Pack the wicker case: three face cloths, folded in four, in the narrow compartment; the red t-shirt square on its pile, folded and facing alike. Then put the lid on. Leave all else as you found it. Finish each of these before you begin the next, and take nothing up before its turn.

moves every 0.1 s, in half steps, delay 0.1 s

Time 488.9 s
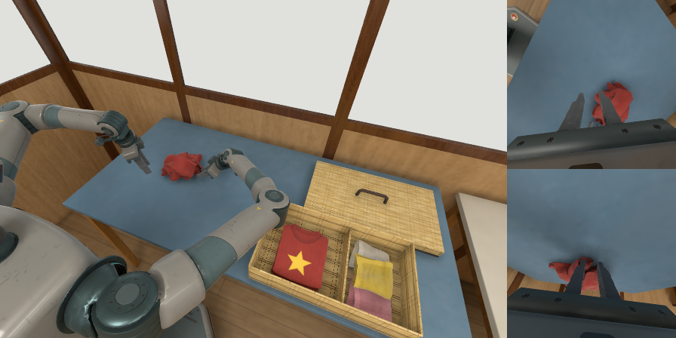C546 R433714448434569528462501407028e514650353 L385682426507599516461488591036e296616421

R476512505
R484508505
R491504502
hold
hold
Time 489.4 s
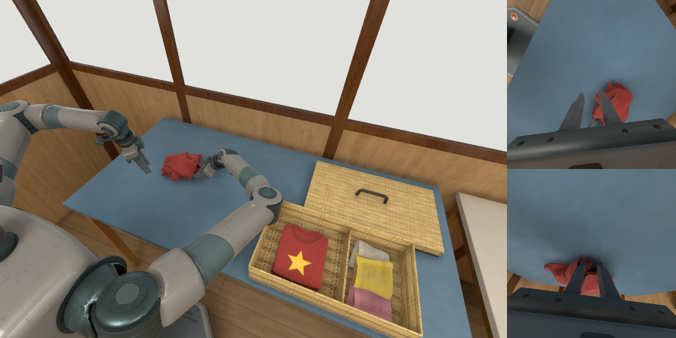C546 R428717450434570527462501407028e509652356 L385682426507599516461488591036e296616421

R500498497499500498500
hold
hold
hold
hold
R500498497500500500494
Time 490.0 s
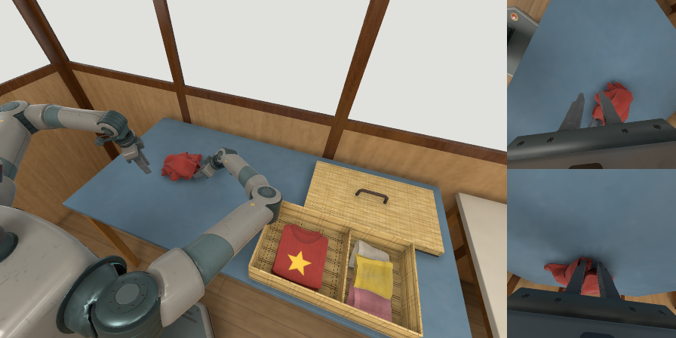C546 R428717450435571527462500407028e509651357 L385682426507599516461488591036e296616421

hold
hold
hold
R500498497500500500496
hold
hold
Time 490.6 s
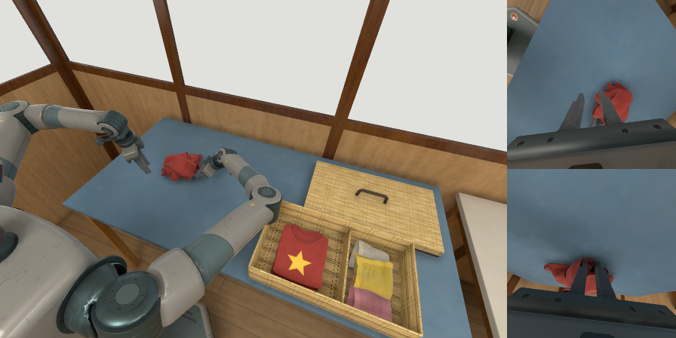C546 R428717450435571527462500407018e509651357 L385682426507599516461488591036e296616421

hold
R500498497500500500497
hold
R500498497500500500494
hold
hold
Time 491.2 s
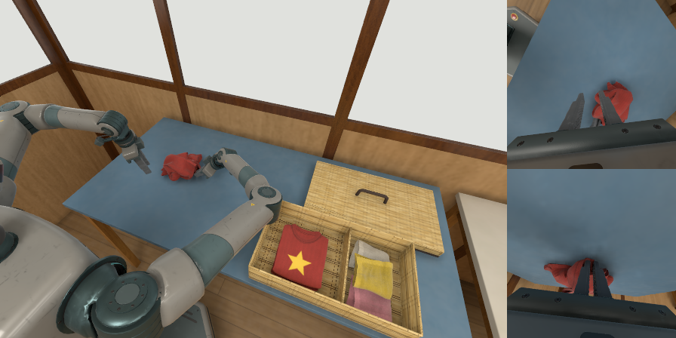C546 R428717450435571527462500407008e509651357 L385682426507599516461488591036e296616421

hold
R500498497503500500495
hold
hold
R500498497500500500500
hold
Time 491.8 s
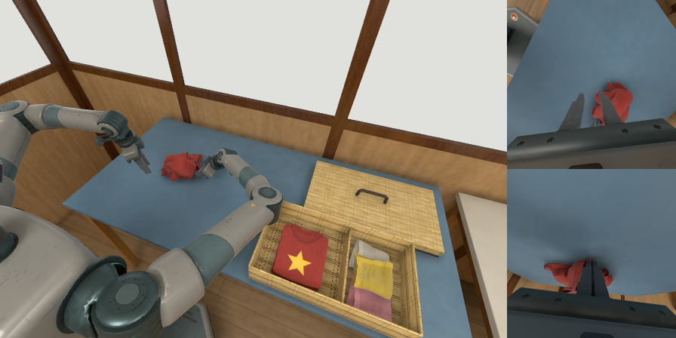C546 R428717450435571527462501407003e509651356 L385682426507599516461488591036e296616421

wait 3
R500494497 L499498498
R505486496 L497496500
R508472494 L493494500
R513458490 L488492501
R516444488 L485490504
R519436485 L484488505
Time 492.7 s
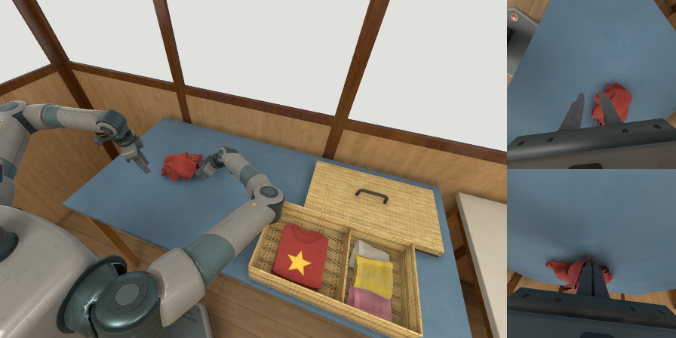C546 R430713449435571528462501407003e512648355 L384682426507599516461488591036e294615420

R521426484 L481486505
R522420483e524452489 L479486506
R521416481 L479484506
R524412482 L479484506
R524414479 L481484505
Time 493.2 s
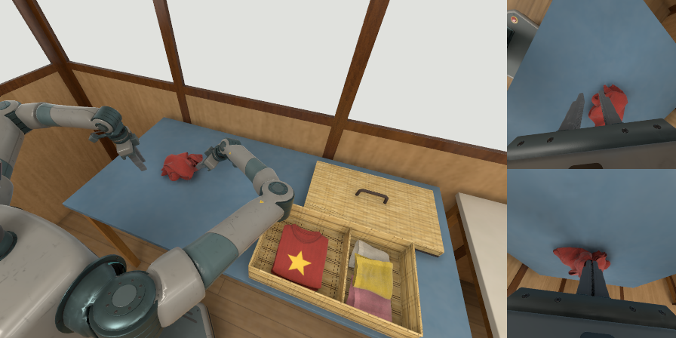C546 R434699447435571528462501408003e517640353 L380679428507599516461488591036e291614418

R524412482 L482482506
R523414480 L485480504
R520416480 L488482501
R521412479 L493482500
R520408477 L497480500499500498500
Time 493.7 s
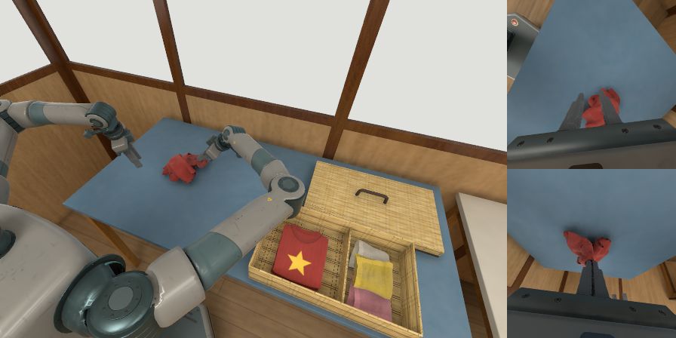C546 R439679442435571528462501408003e524628348 L376676429507599516461488591036e287612417

R522398476500500503500 L501478502498502494500
R521394471e523446480 L504478499494504489503
R521386469e520444477 L506476501491506485500
R522382466501498502500e519440475 L507474500490508480500
R523378465 L508472501486510475500
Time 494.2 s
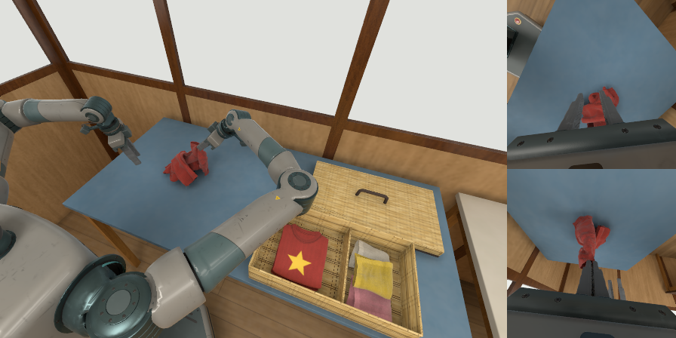C546 R444657437434570528462501408003e529616343 L376671430513598512463494593039e282612414

R523378465501500504500 L511472501485510471500
R522374463501500504500 L512468503483512468500
R522376463501500504500 L512468503482512463504
R522374463 L514468505481514462500e459518473
R522376463501500504500 L514466505481514459500
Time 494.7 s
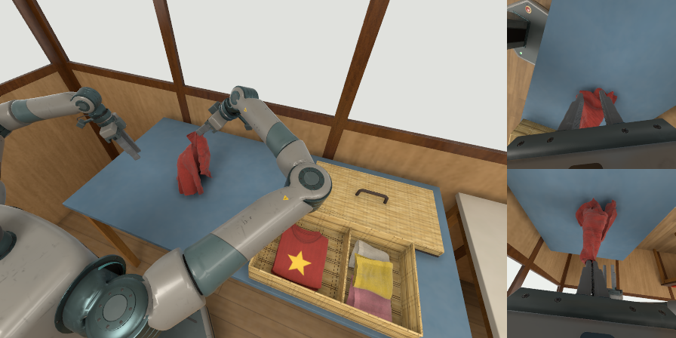C546 R448632430433568528462501408003e532604337 L379665430535593498471513595043e273616409

R522378463 L515466506483514458500
R519384463501500504500e501446482 L515468503483512458500
R518388464502498503500 L515470503483512458500
R517392467 L515470503484512459503
R518400468502500503500 L515472503487510460500
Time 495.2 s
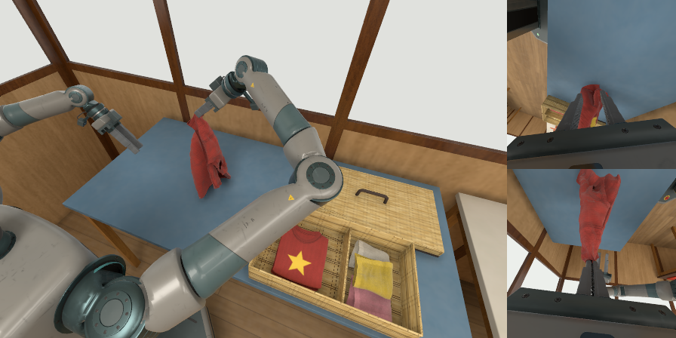C546 R453607423431567529462501407003e533593332 L382659432561577481488532594043e267621404

R515408471 L515472503488510461500
R515418473 L512476503488508464500
R512426476500500503500 L511478504489508466503
R510436477 L508482501491506472500
R508448481501500502500 L507484500492504476500
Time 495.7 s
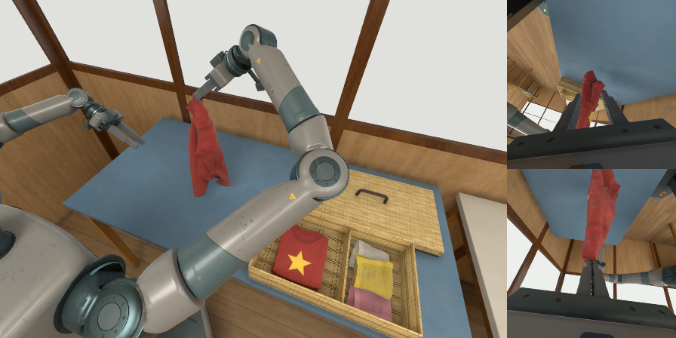C546 R456589418430565529462501408003e532586330 L384654433577556470504542591049e265628402

R506462485501500502500 L507486500495502484500
R504474489 L504490499496502488500
R502484493
hold
hold
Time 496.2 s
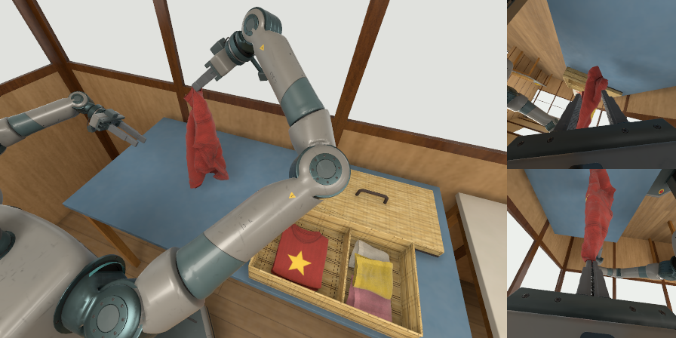C546 R457582416430565529462500408003e532584329 L385652434582547467510544589049e265630402

hold
hold
hold
R502498496 L502498496
hold
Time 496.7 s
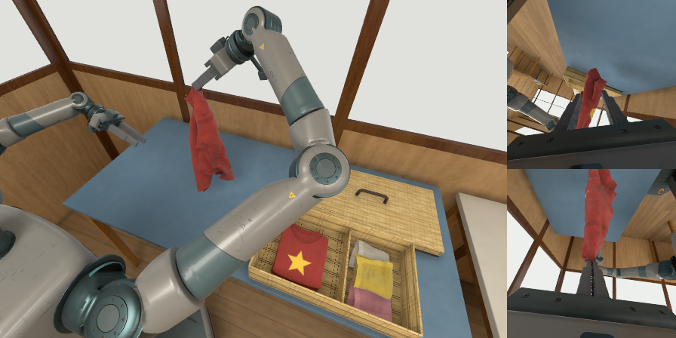C546 R457582416430565529462500408003e532584329 L385652434582547467511544589049e265630402

hold
R501498494
hold
hold
hold
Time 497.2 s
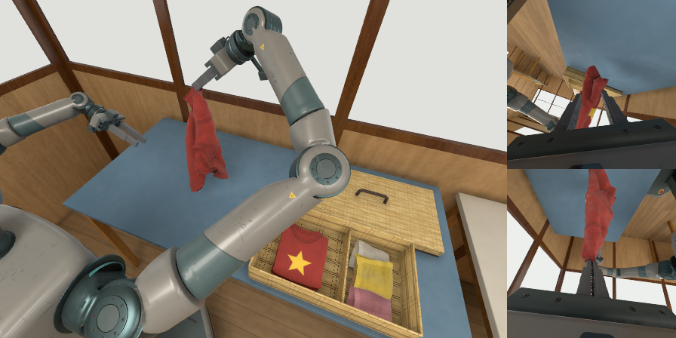C546 R457582415430565529462500408003e532584329 L386652433582547467511544589049e265630402

hold
hold
hold
hold
hold
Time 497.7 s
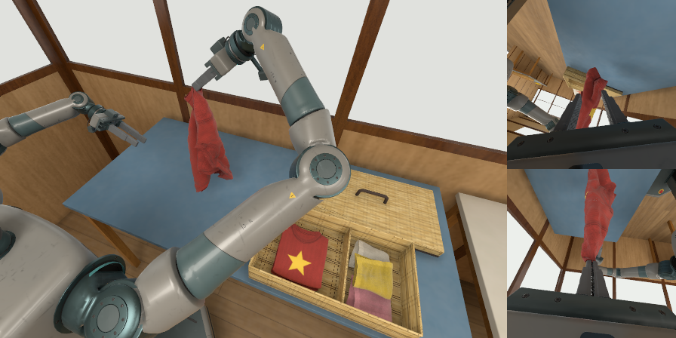C546 R457582415430565529462500408003e532584329 L386652433582547467511544589049e265630402

hold
hold
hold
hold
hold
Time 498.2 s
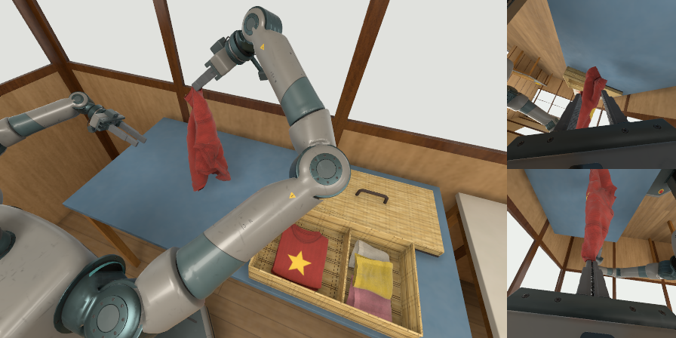C546 R457582415430565529462500408003e532584329 L386652433582547467511544589049e265630402

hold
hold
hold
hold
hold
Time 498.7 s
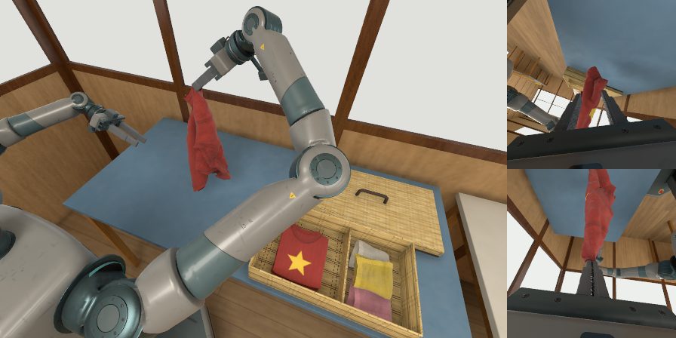C546 R457582415430565529462500408003e532584329 L386652433582547467511544589049e265630402

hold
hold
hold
R502498496500502500500 L502498496502500499500
R503498498502506499500 L504498495
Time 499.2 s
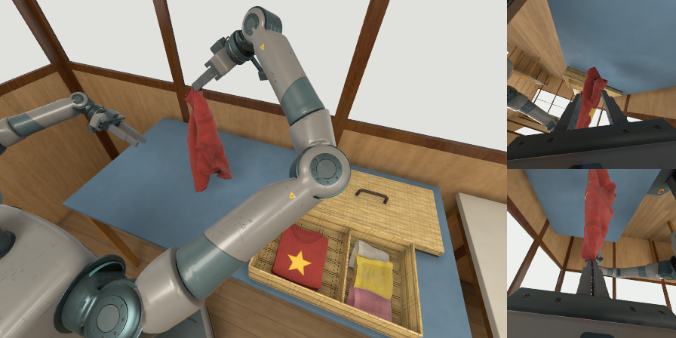C546 R457582415430565529462500408003e532584329 L386652433582547467511544589049e265630402

R503498498500514497500 L507498492504498499500
R505498496500520497500 L509498488504498499500
R505498496499526496500e508478471 L512500486507498500500
R508498497499532496500 L515500483509498498500
R509498498499538496500 L519502483509496498500
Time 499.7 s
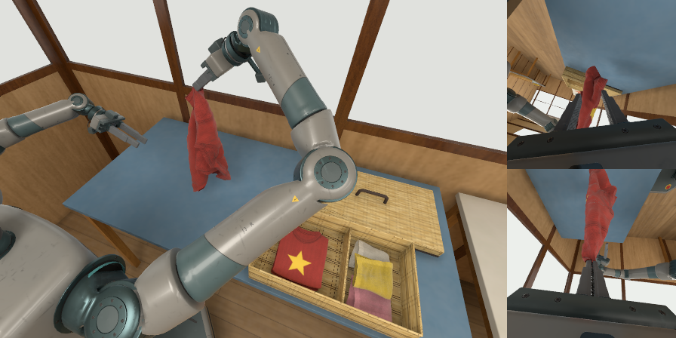C546 R457582416436567539449501414003e533580324 L387652432583547470510541591049e264630401

R509498498500542497500 L521502479510496497500
R509496498502544499500 L524504479510494497500
R509496498502544499500 L525502476513494497500
R509496498503546500500 L526502475513494497500
R509498498504546502500 L526502472515494496500e495492496
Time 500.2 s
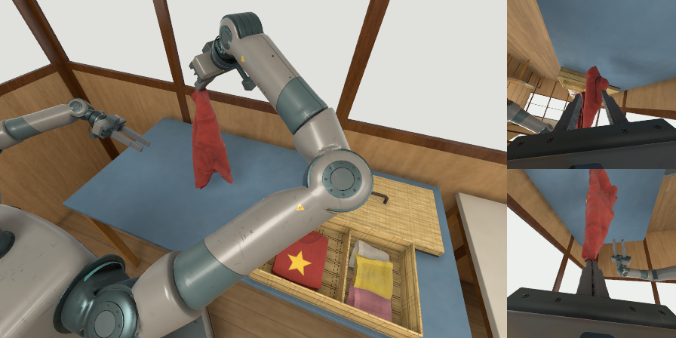C546 R459582416453567557424502435003e535574315 L392653427585548477507533594049e263630400

R509498498504544505500 L529502472515494496500
R510498497502542506500e492468473 L529502472515494496500
R509498498499540506500 L531504471515494496500
R509498498499538506500 L529504472515494496500
R507498500498538504500 L528504471515494496500
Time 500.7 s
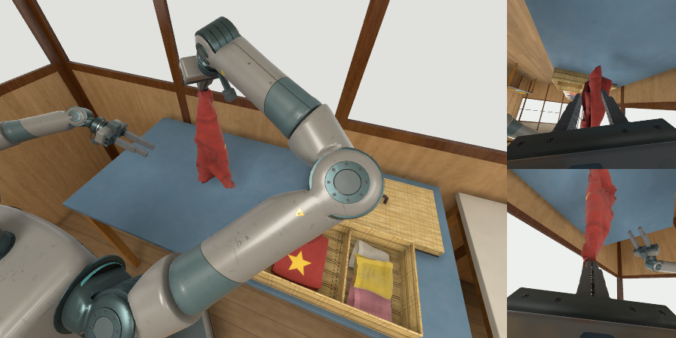C546 R461582416470565570408500461003e533568309 L399655422587548486503523597049e262629399

R507498500497540502500 L529504472515494496500
R509496498496542501500 L531504471515494496500
R509498498496544501500 L529504472515494496500
R510498500496546501500 L528504474515494496500
R510498500497546500500e453444511 L526502475513494497500
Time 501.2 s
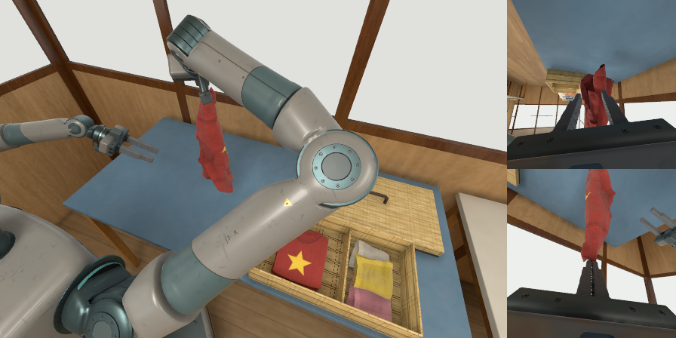C546 R463582417492567574400498491003e527559309 L405656417588547495499512599049e263628400

R509498498500546497500 L525502476512496496500
R508498497502546496500 L522502476512496496500
R508498497502544496500 L520502477510496497500
R509496498503540498500 L520502480509496498500
R509496498505534496500 L518500484509496498500
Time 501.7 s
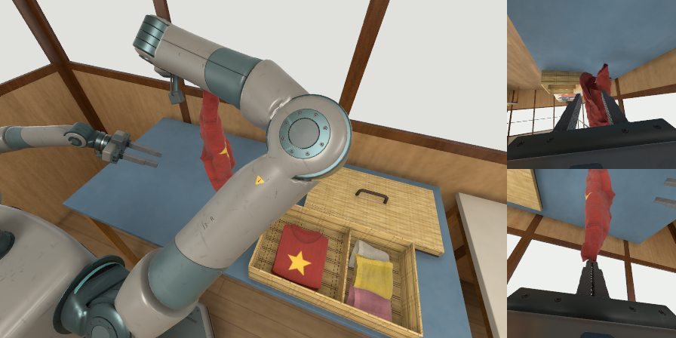C546 R464582417517567573403499523003e517548312 L409657412589545502496504600049e265629402

R509498498505528496500 L513500487
R505498496505520496500 L510500490504498499500
R502498496503514498500 L507500492
L505498494502500499500
hold
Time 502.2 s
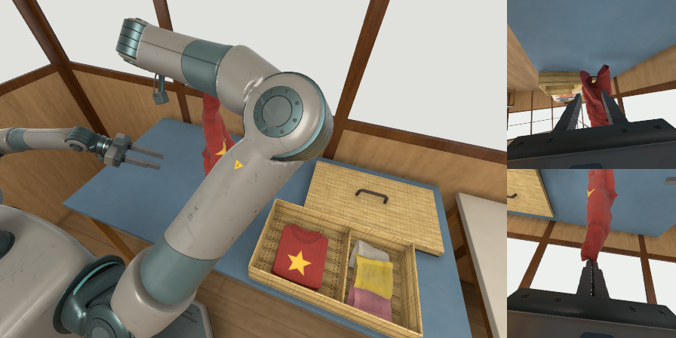C546 R465582417529564571407501537003e511543315 L411657411590544504495501600049e266631403

R503498498 L502498496
hold
hold
hold
hold
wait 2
